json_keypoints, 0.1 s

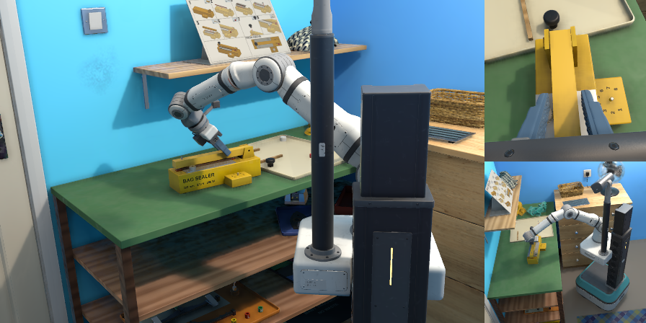R 441 497 105, 40 -49 -78, -78 -63 -1, 37. Base. Camera -1305 112 624, 94 17 -30, 17 -98 -5
{"arm": {"points": [393.6, 555.0, 198.5, 463.6, 514.4, 105.4, 419.4, 478.8, 105.0]}, "base": [0.0, 0.0, 0.000]}

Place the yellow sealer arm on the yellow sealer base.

{"arm": {"points": [393.7, 554.9, 198.3, 464.1, 514.6, 105.2, 419.0, 478.4, 104.8]}}
